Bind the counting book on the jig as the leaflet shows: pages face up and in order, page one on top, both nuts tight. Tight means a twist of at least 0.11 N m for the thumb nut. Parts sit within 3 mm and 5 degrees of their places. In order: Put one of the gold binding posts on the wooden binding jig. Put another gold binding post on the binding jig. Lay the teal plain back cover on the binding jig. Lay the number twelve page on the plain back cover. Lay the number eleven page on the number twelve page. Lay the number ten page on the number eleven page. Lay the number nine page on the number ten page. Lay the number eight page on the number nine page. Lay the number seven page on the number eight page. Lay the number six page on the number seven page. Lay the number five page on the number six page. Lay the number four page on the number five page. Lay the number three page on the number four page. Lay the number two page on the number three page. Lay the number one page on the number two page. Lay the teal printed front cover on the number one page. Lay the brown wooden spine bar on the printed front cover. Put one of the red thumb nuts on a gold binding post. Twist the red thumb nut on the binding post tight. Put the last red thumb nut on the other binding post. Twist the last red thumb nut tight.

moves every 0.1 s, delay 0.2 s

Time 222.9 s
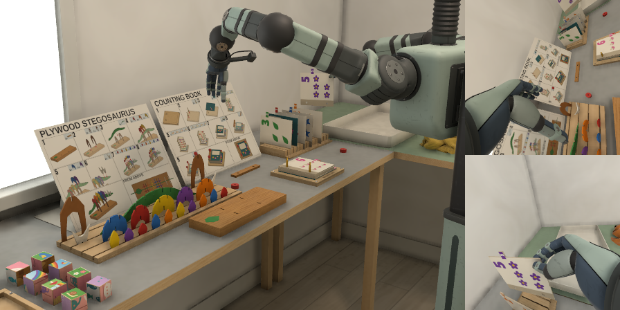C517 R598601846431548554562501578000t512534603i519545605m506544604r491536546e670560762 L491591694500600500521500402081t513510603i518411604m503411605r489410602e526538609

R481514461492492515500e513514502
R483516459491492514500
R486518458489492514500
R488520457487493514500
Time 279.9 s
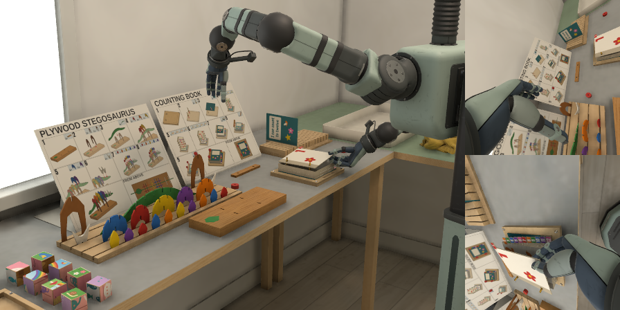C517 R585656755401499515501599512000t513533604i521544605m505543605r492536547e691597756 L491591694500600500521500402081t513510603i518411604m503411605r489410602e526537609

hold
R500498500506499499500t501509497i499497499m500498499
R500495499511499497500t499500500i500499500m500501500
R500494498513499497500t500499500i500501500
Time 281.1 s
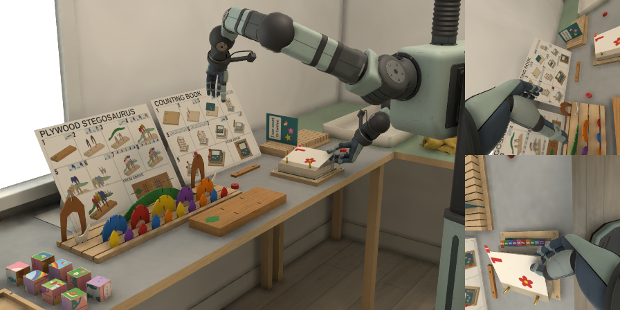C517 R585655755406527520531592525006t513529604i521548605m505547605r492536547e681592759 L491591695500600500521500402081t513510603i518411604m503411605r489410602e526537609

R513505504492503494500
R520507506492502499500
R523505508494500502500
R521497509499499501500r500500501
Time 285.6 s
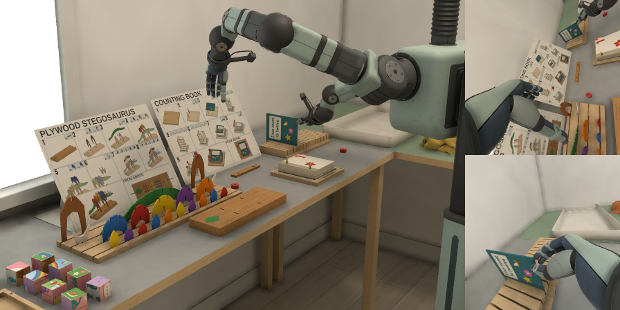C517 R564640816434550557564498577007t512529605i520549605m505549605r492533555e633581747 L491591694500600500521500402081t513510603i518411604m503411605r489410602e526538609

R497499504
hold
hold
hold
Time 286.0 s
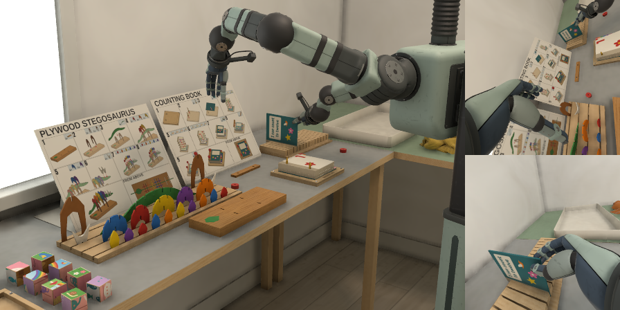C517 R562640818434550557565498576007t512529605i520549605m505549605r492533555e630584744 L491591694500600500521500402081t513510603i518411604m503411605r489410602e526538609

hold
Rt500502500i500499500m500498500
Rt500505500i500495500m500495500
Rt500505500m500495500
Rt500505500i500495500m500495500
Rt501505498i499498499m500498499
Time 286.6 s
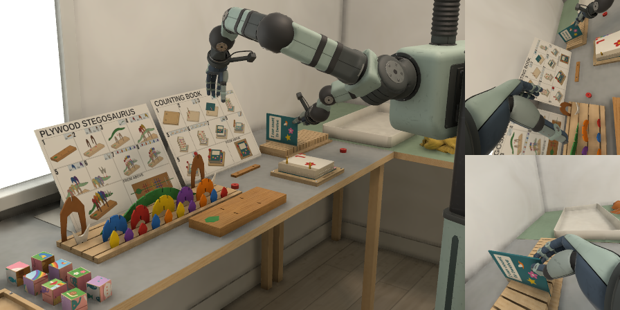C517 R562640818434550557565498576004t512531605i520547605m505547605r492533555e629584743 L491591694500600500521500402081t513510603i518411604m503411605r489410602e526537609

Rt501513495i498495497m499495497r500501499
Rt502520491i498491496m499492495r500500497
Rt503521490i498490495m499491494
Rt503520491i498489496m499490495r500500498
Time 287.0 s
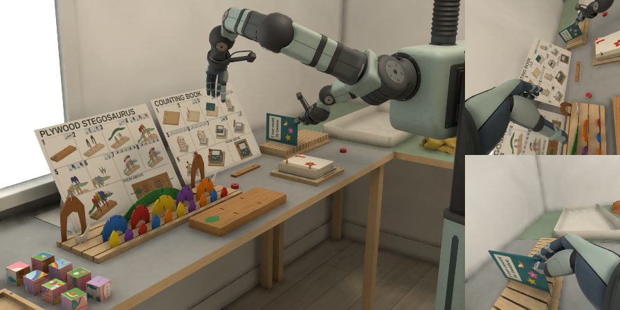C517 R562640818434550557565498576000t513532605i520545606m506545606r492534555e629584743 L491591694500600500521500402081t513510603i518411604m503411605r489410602e526538609

Rr500500498
Rr500500498
Rr500500498
R502498499
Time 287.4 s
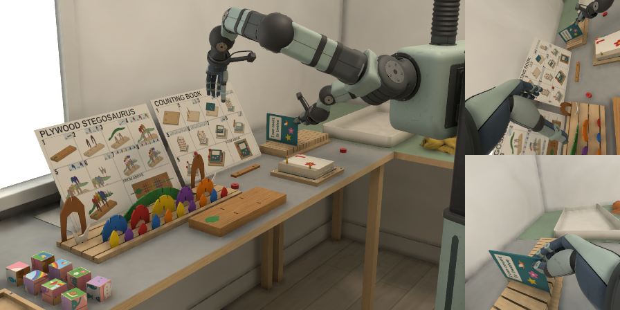C517 R562640818434550557565498576000t512534604i521544605m504544605r492534552e629584743 L491591694500600500521500402081t513510603i518411604m503411605r489410602e526537609

R502494499r500500498
R502489500
R502483500
R502478499t502520491i496490495r500501499
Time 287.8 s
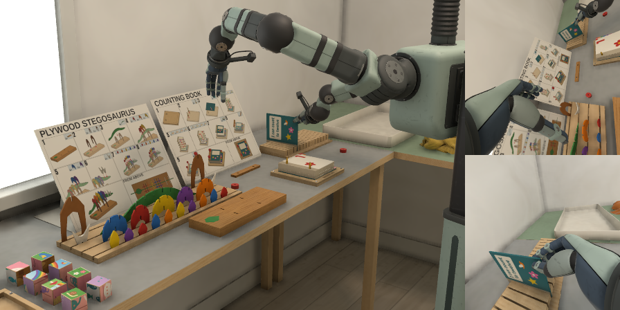C517 R562639818434550557565498576000t513534604i521544605m503544605r492534549e630583744 L491591694500600500521500402081t513510603i518411604m503411605r489410602e526538609

R502475499
R502475500
R502481500
R502487499r500501499
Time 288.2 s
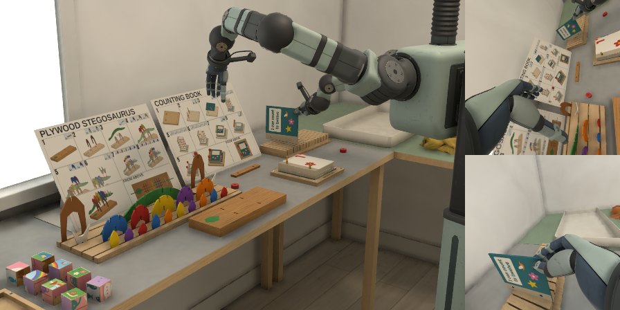C517 R562629818434550557565498576000t512534604i519545605m503544605r492535548e631577747 L491591694500600500521500402081t513510603i518411604m503411605r489410602e526538609

R502493499
hold
hold
R503499495497500504500
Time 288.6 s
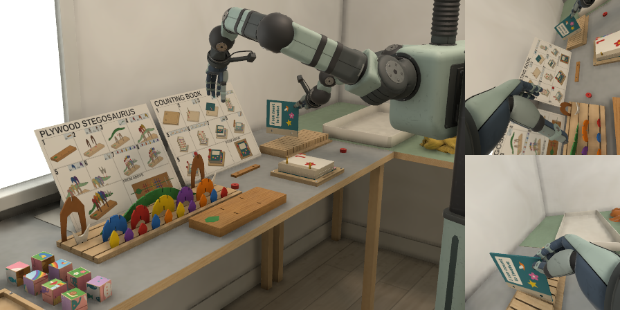C517 R562625818435550557565498576000t512534604i519545605m503544605r492536547e632573748 L491591694500600500521500402081t513510603i518411604m503411605r489410602e526538609

R504499489494500507500
R507500484491500510500
R508502480489500513500
R509503478488500513500
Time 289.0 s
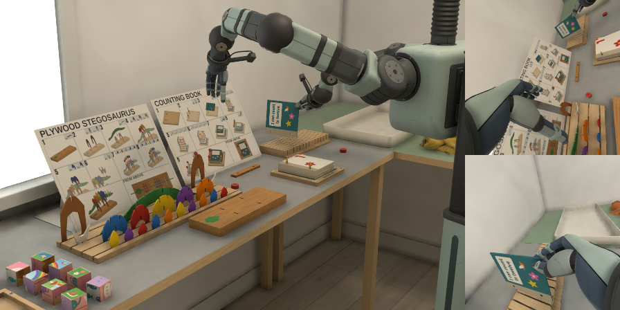C517 R563625815432549555565505576000t512534604i519545605m503544605r492536547e635572750 L491591694500600500521500402081t513510603i518411604m503411605r489410602e526538609

R510504476488499513500t501520491
R510505475487499513500
R510505475487498512500
R511505474487498512500
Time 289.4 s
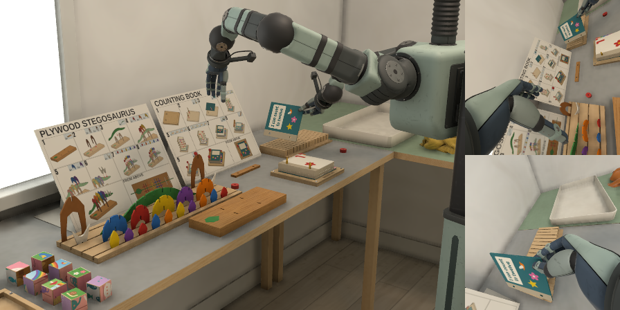C517 R566627804422542545560534572000t512534604i519545605m503544605r492536547e645571756 L491591694500600500521500402081t513510603i518411604m503411605r489410602e526538609

R512505474486498512500e528508509
R513507474486498512500
R513508474487497512500
R513508473487497511500
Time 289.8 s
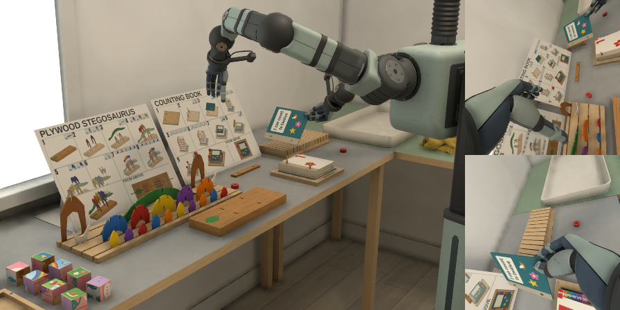C517 R570630793413536535550558564000t512534604i519545605m503544605r492536547e657573760 L491591694500600500521500402081t513510603i518411604m503411605r489410602e526537609

R513508472486497511500
R513509473486497512500
R514511474486497512500
R515512474486497512500
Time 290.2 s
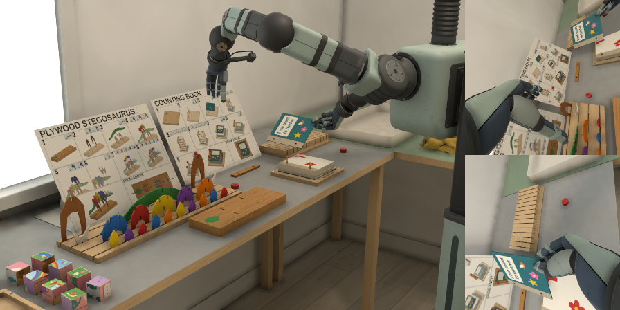C517 R574634780407526525536578552000t512534604i519544605m503544605r492536547e669576762 L491591694500600500521500402081t513510603i518411604m503411605r489410602e526537609

R514512474487498512500
R513513474487498512500
R514514474487498512500e525519493
R514514476487498512500e523519492
